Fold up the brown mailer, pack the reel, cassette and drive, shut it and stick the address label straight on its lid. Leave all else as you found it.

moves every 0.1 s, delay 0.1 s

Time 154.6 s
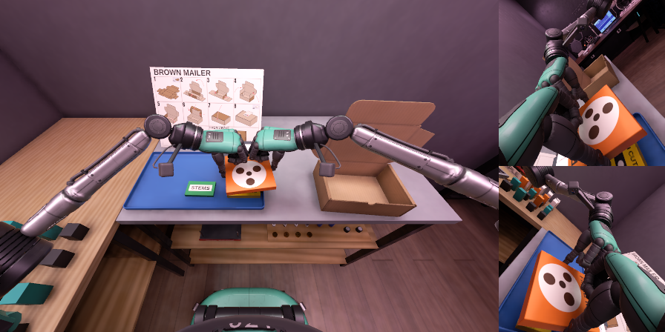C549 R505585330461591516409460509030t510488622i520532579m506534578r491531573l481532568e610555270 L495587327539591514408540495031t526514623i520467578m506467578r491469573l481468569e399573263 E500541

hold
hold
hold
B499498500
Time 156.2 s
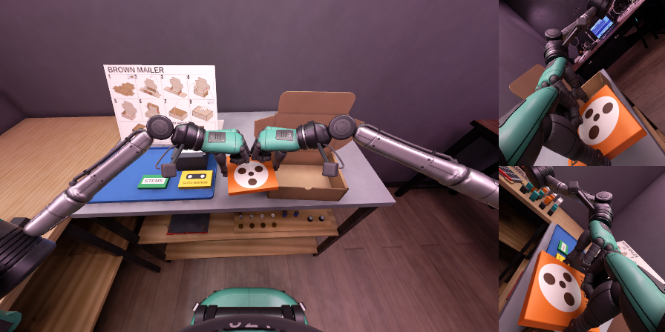C549 R505585330461591516409460509030t510488622i520532579m506534578r491531573l481532568e610555270 L496587327539591514408540495031t526514622i520467578m506467578r491469573l481468569e399573263 E500541

L503498500 B485448492
B487453492
B489458494
B490464495
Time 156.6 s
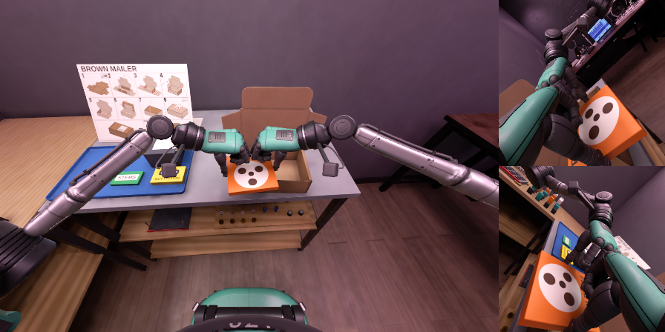C549 R505585330461591516409460509030t510488622i520532579m506534578r491531573l481532568e610555270 L496587327539591514408540495031t526514622i520467578m506467578r491469573l481468569e399573264 E500541

Lt499486504 B492470496
B494478496
B497487498
Lt498485504
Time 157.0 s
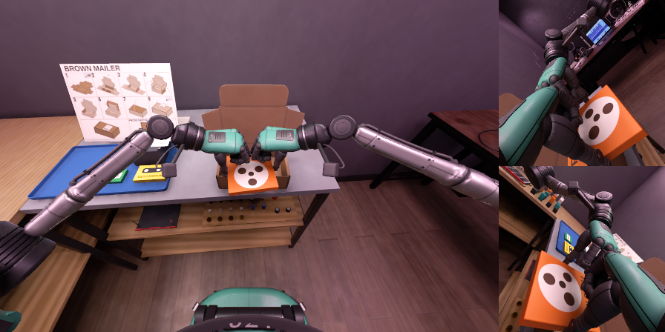C549 R505585330461591516409460509030t510488622i520532579m506534578r491531573l481532568e610555270 L496587327539591514408540495032t525514622i520467578m506467578r491469573l481468569e399573264 E500541

Lt498485504
Lt498485504
hold
hold
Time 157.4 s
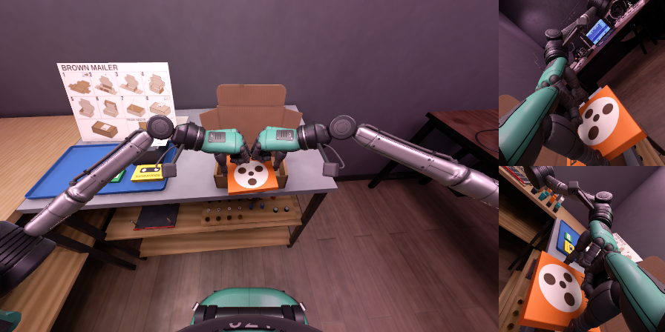C549 R505585330462591516409460509030t510488622i520532579m506534578r491531573l481532568e611555270 L496587327539591514409540495032t523514622i520467578m506467578r491469573l481468569e400573263 E500541

hold
hold
hold
E503501
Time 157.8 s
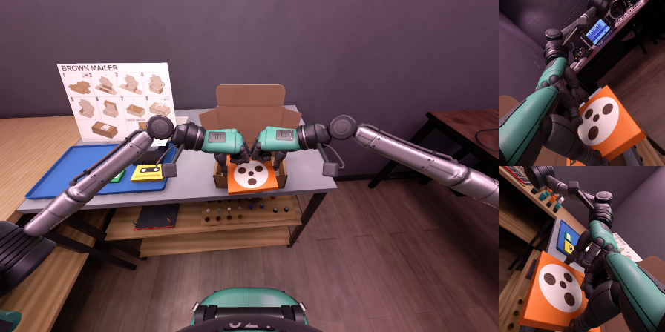C549 R505585330461591516409460509030t510488622i520532579m506534578r491531573l481532568e611555270 L496587327539591514408540495032t523514623i520467578m506467578r491469573l481468569e399573263 E500541

E522503
E552507
E581511
E594513
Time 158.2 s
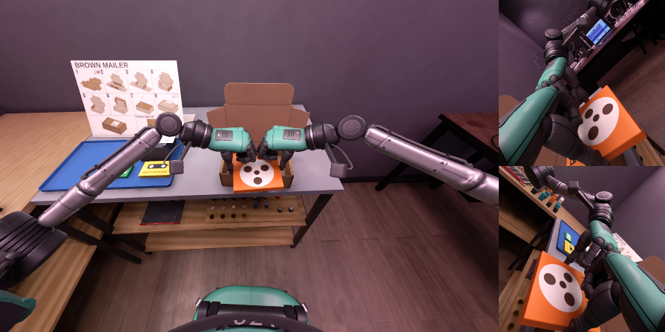C549 R512585330463591519410460515030t510488622i520532579m506534578r491531573l481532568e613555262 L503587327540591511408540502032t523514623i520467578m506467578r491469573l481468569e402573271 E504542

E584511
E556507
hold
hold
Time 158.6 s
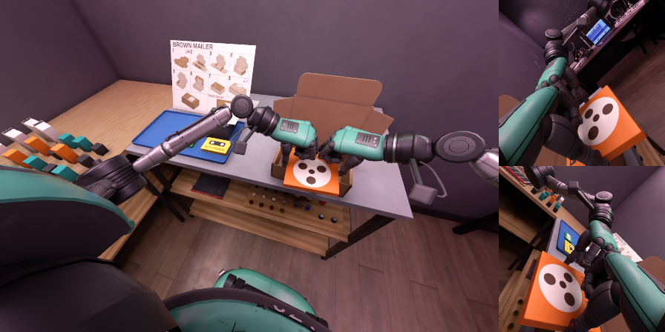C551 R546584320471591530420460545030t510488622i520532579m506534578r491531573l481532568e618554223 L536586321541591497414540533032t523514623i520467578m506467578r491469573l481468569e422572302 E524544

hold
hold
hold
hold
R502501512500502500500 L510500511500502499500
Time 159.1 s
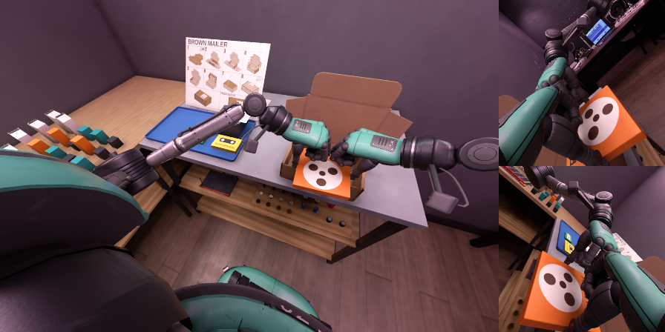C551 R550584319472591531422460548030t510488622i520532579m506534578r491531573l481532568e618554218 L540586320541591495416540536032t523514623i520467578m506467578r491469573l481468569e425572305 E526545

R509503524500504500500 L517501524500504499500
R512504532500505501500 L521502532499505499500
R513504532500506501500 L521502532499506500500
R512503531501506500500 L521501531500506500500
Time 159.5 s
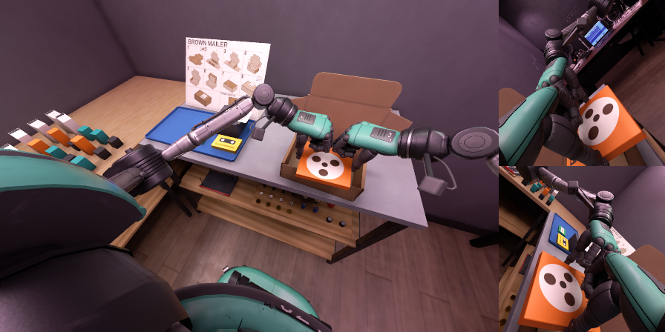C551 R554585328474591532425460552030t510488622i520532579m506534578r491531573l481532568e616555223 L545588330541591493418540540032t523514623i520467578m506467578r491469573l481468569e433573308 E526545

R511503528501505500500 L519501528500505499500
R505502519 L514500517500503499500
R500500508 L507498506
R496498501501501500500
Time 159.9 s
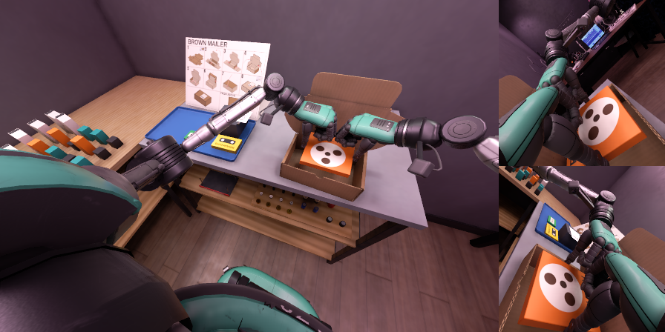C551 R560587338476591534428460557030t510488622i520532579m506534578r491531573l481532568e613557229 L550589340540591490420540545031t523514623i520467578m506467577r491469573l481468569e446570312 E526545

hold
hold
hold
R496510501500499501500e499502501 L504509498500500499500
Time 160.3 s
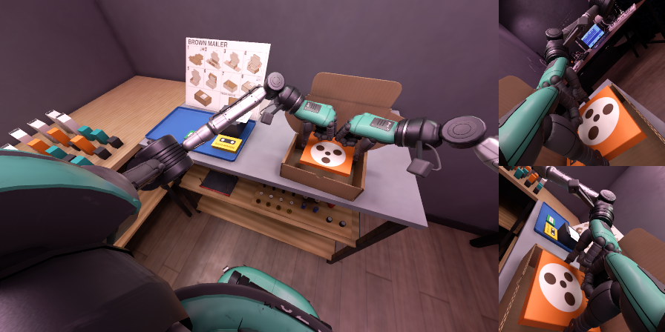C551 R560586338477591534428460557030t510488622i520532579m506534578r491531573l481532568e614557229 L550588340540591490420540545031t523514623i520467578m506467578r491469573l481468569e446570312 E526545

R496519501 L503519498
R496525501 L503525498
R496524501 L504524499
R496524501 L504523499
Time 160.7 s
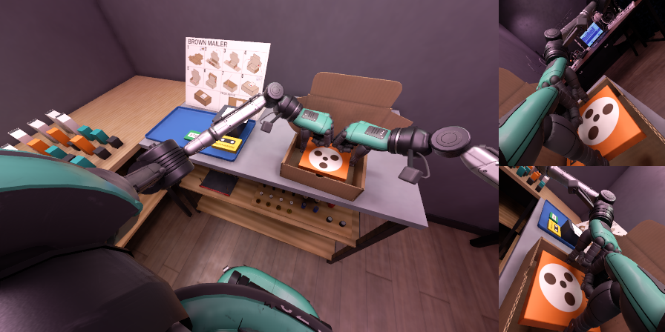C551 R560594338476591534428460557030t510488622i520532579m506534578r491531573l481532568e613559229 L550596340540591491420540545031t523514623i520467578m506467578r491469573l481468569e446572311 E526545

R496523502 L504522500
R496520502 L504519500
R496517502 L504516499
R496515502501499500500 L505514499
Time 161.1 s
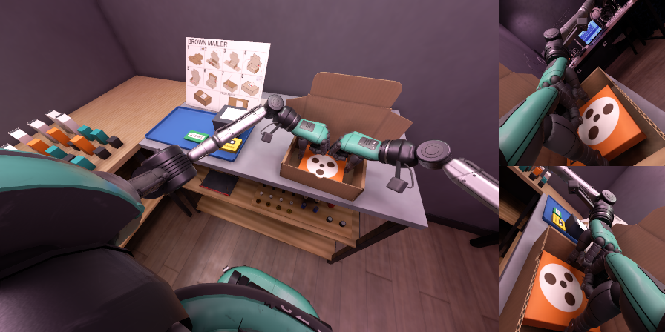C551 R560603339476591534428460557030t510488622i520532579m506534578r491531573l481532568e611563230 L550605341540591491420540545031t523514623i520467578m506467578r491469573l481468569e448575309 E526545

R496514502 L505513500
R496509502 L504508499
hold
hold
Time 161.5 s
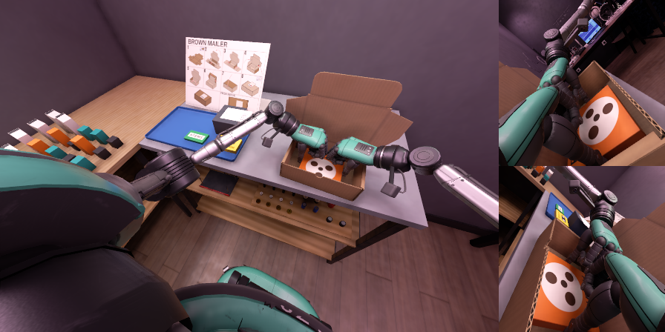C551 R561608339477591534428460557030t510488622i520532579m506534578r491531573l481532568e609566230 L551610342540591491420540545031t523513623i520467578m506467577r491469573l481468569e449576308 E526545

hold
R498499499499500499500 L500500500501500501500
R501500497497500496500 L497501502502500504500
R504500495496500495500 L495501504503500505500t499487503e496492506
R506498495495499494500e506487503 L494498504504500506500t498490502e496491507
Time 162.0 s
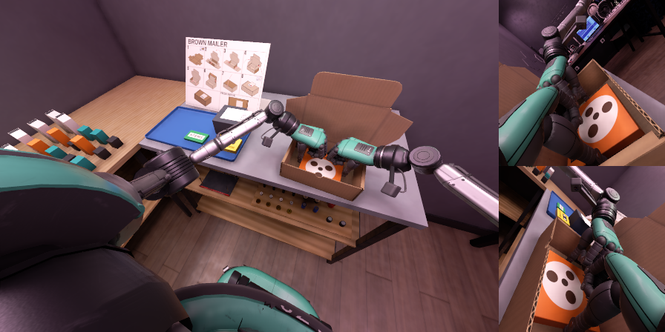C551 R561609339479592532427463557026t511491624i520532579m506534578r491531573l481532568e609565230 L550610342537592492419536546027t523510624i520467578m506467578r491469573l481468569e449575309 E526545

R504488497493499492500 L496488502506499509500t497492502e497487509
R502476499492500489500 L499475500507500512500
R500463498494500492500t501501500 L497462499505500509500t498498501
R502456494497500496500 L493455498
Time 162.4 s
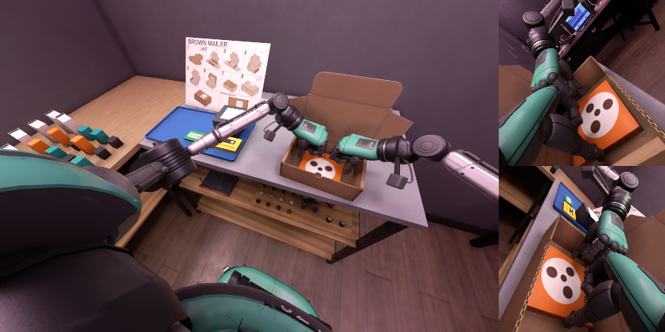C551 R563604337489597524423477559016t513502626i520532579m506534578r491531573l481532568e612558233 L548606344525597500415523548018t520500627i520467578m506467578r491469573l481468569e448570312 E526545

R508456486t499500500 L483457497501499501500
R515463478500499500500t498500500 L472465497501498502500
R524474472500497500500t498500500 L461477499501496503500
R532483470500496500500e513488469 L455488501501495504500
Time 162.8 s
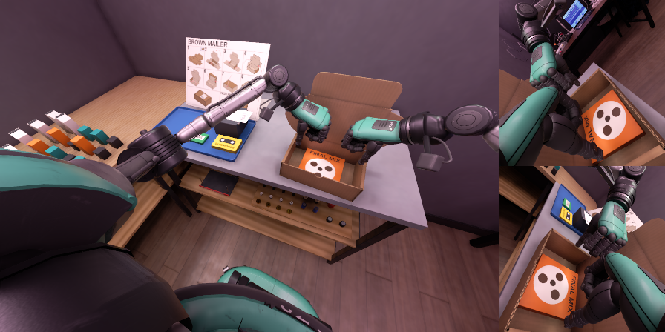C551 R566588332493597522422481560016t513502626i520532579m506534578r491531573l481532568e616550230 L541590343521598503414517547017t519499627i520467578m506467578r491469573l481468569e442565315 E526545

R537490468499495500500 L452495503501494504500
R539494468499495501500 L455499503502495504500
R539497468499495501500 L471500502501497503500
R537499470500496500500 L489500500500499502500
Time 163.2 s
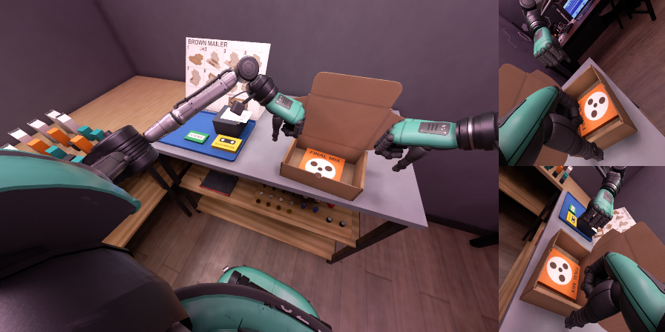C551 R581582319492597521419481555016t512502626i520532579m506534578r491531573l481532568e621546217 L522586344516599507409512541017t519499627i520467578m506467578r491469573l481468569e425562312 E526545

R525499481500497500500
hold
hold
hold
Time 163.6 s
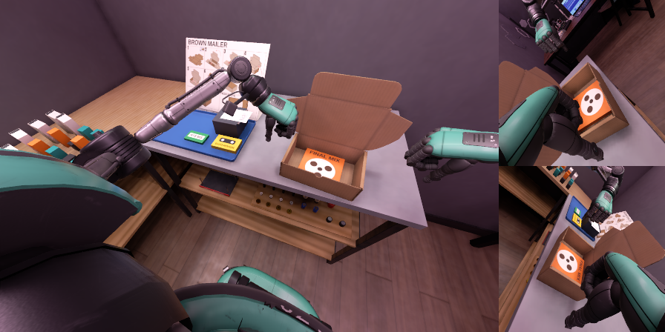C551 R591582311490597521416481551016t512502626i520532579m506534578r491531573l481532568e622545209 L519586344514599507409510540017t519499627i520467578m506467578r491469573l481468569e423562312 E526545

hold
hold
Lt503501500i500500505
Lt500503499i500493525m500496511r500500505l501500501
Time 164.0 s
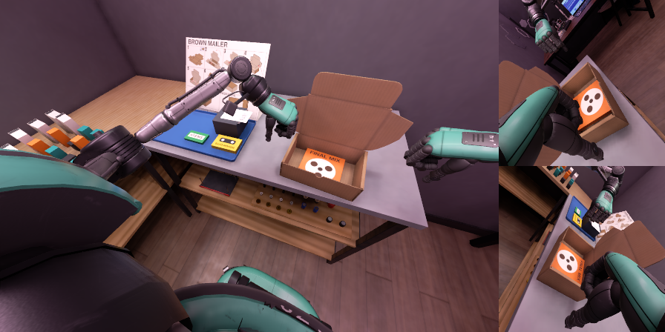C551 R591582311490597521416481551016t512502626i520532579m506534578r491531573l481532568e622545209 L520586344514599507409510540017t519499627i520467578m506467578r491469573l481468569e423562312 E526545

Lt497508498i501470544m499482532r498490527l500497514
Lt495511497i502435539m498454544r496465545l496480534
Lt496510497i502438519m499437533r496436541l492447537
Li500459501m499453514r499442521l491437519
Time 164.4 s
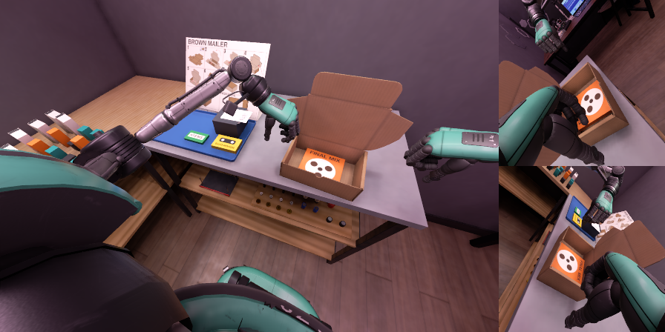C551 R591582311490597521416481552016t512502626i520532579m506534578r491531573l481532568e622545209 L520586344514599507409510540064t517508624i522421627m504436620r489448612l479457596e423562311 E526545

Li499485497r500465503l495451499
Li499495499m500487499r501483497l500480494
Lr500490498l500491496
hold
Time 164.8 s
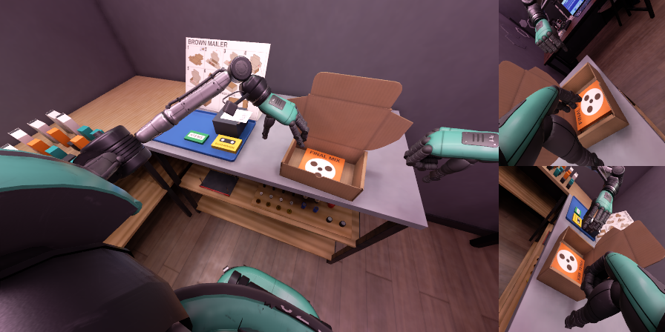C551 R591582311490597521416481552016t512502626i520532579m506534578r491531573l481532568e622545209 L520586344514599507409510540096t515512623i521396625m504400626r488400623l472400605e423562311 E526545

hold
hold
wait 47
L483503509499499501500t500490501i500508501m500506500r500506500l500505503e489494498
L466507517499499502500m500511500r500511500l500508504
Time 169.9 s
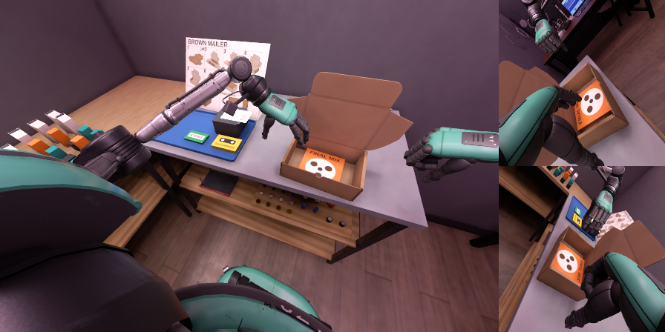C551 R591582311490597521416481552016t512502626i520532579m506534578r491531573l481532568e622545209 L519586344514599507409510540096t515512623i521395624m504394625r488394622l472398603e422561311 E526545

L457510522499499503500t499491501i500507500m500512500r500512500l500504502
L457510522498499503500t499494500i500505500m500505500r500505500l500503501
L458509522498499504500t500497500i500501500r500503500
L458509521499499504500t500491501i500504501m500501500
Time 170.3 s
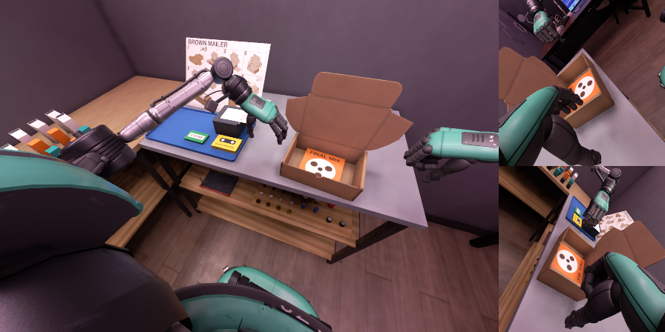C551 R591582311490597521416481552016t512502626i520532579m506534578r491531573l481532568e622545209 L504590351511599505408508538081t515501624i521405625m504405625r488405622l472405607e416559309 E526545

L458510521499500504500t500499500i500502500m500503500
L458510521498500503500t500501500
L458510522498499503500
L459509522499499504500
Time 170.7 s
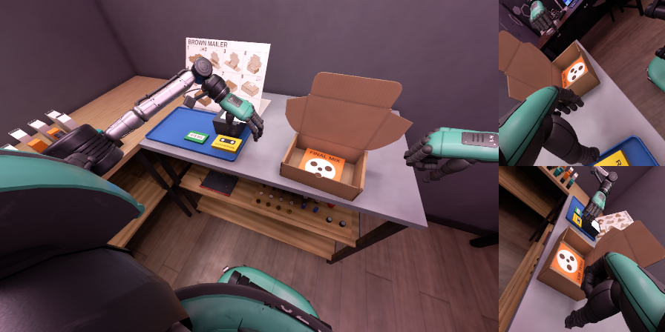C551 R591582311490597521416481552016t512502626i520532579m506534578r491531573l481532568e622545209 L486594360506600503407505538074t515497624i521408625m504407625r488407622l473409608e411557307 E526545

L459509521499499504500
L461508519499499504500
L475506512e499494502
L491502505
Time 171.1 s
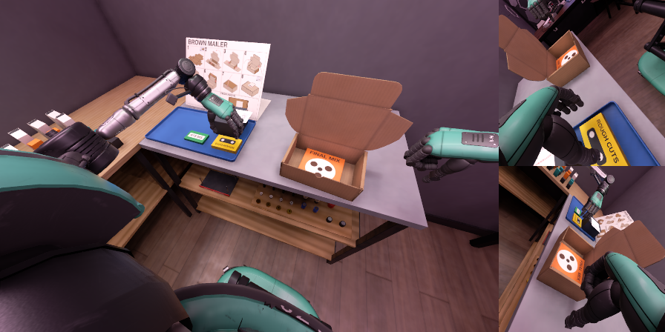C551 R591582311490597521416481552016t512502626i520532579m506534578r491531573l481532568e622545209 L469598368501600500407501536076t515498624i521407625m504408625r488407622l473409608e410555307 E526545

hold
hold
L501513498
L502527497
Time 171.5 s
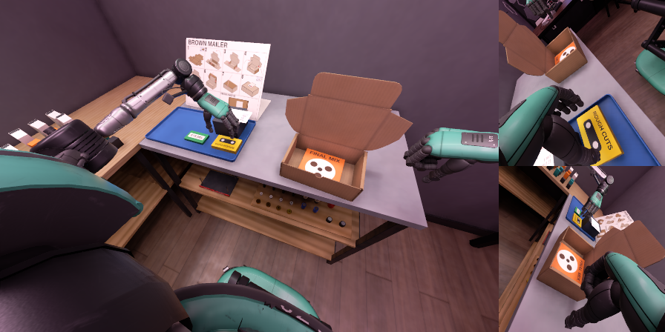C551 R591582311490597521416481552016t512502626i520532579m506534578r491531573l481532568e622545209 L467599369500600500407500536076t515498624i521407625m504408625r488407622l473409608e410554307 E526545

L501535497
L501532499
L500520500
L501508500500500500500
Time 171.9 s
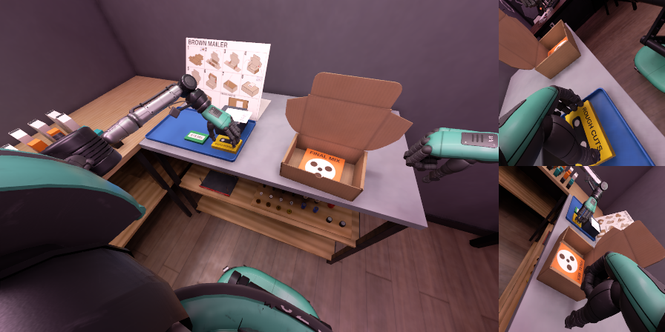C551 R591582311490597521416481552016t512502626i520532579m506534578r491531573l481532568e622545209 L467611368500600500407500536076t515498624i521407625m504408625r488407622l473409608e411558306 E526545

L499506500
hold
Lm500498501
L499505500t500498500
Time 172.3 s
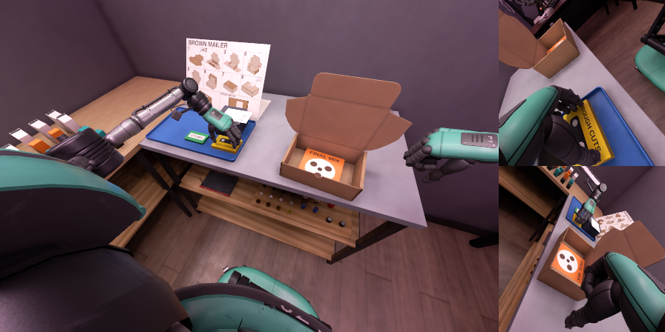C551 R591582312490597521416481552016t512502626i520532579m506534578r491531573l481532568e622545209 L468612369501600501407500536076t515500624i521408625m504409625r488407622l473409608e411559307 E526545

L498504499
L493504498m499498501
L488504496
L484504494
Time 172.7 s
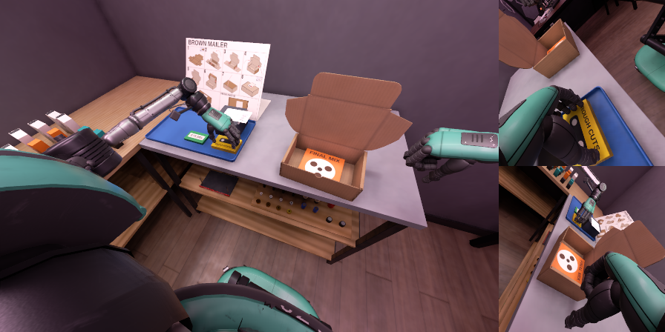C551 R591582312490597521416481552016t512502626i520532579m506534578r491531573l481532568e622545209 L466611368501600501407501536076t514498624i521407625m503406625r488407622l473409608e410558306 E526545

L484504494t501500501m501502501
L489504496
L495501499m501504501
L499486504m501504501
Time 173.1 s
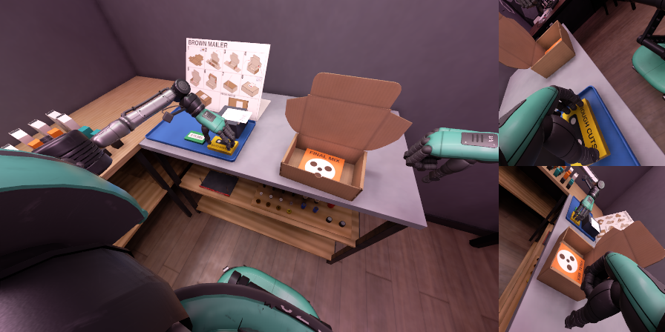C551 R591582312490597521416481551016t512502626i520532579m506534578r491531573l481532568e622545209 L462611367501600501407500536076t514497625i521407625m503405626r488407622l473409608e406557304 E526545

L502470507t501498500i500502500m501501500
L503472506t500492500i500505500m500500499
L501487502t500486500i500508501m500501499
L500498500t500504499i500498500m500501499
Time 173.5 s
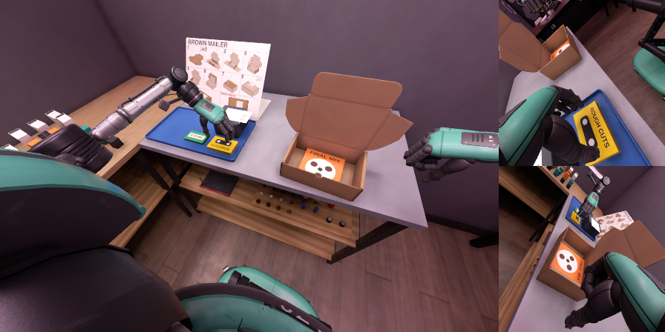C551 R591582311490597521416481552016t512502626i520532579m506534578r491531573l481532568e622545209 L462603368500600500407500536069t515493625i521411625m504407625r488407622l473409608e407555305 E526545

hold
hold
hold
Lt500502500i500497499m500499500
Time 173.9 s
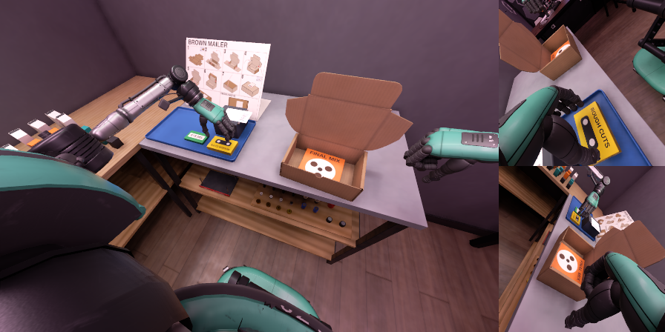C551 R591582311490597521416481552016t512502626i520532579m506534578r491531573l481532568e622545209 L462603368500600500407500536075t515498624i521408625m504408625r488407622l473409608e408555305 E526545

Lt500510499i500488496m500493499r500498499
Lt500523494i500477491m500484496r500488497l500494498
Lt500531486i500469485m500474491r500477492l498479488
Lt500526485i500478488m500474488r500468485l497472481
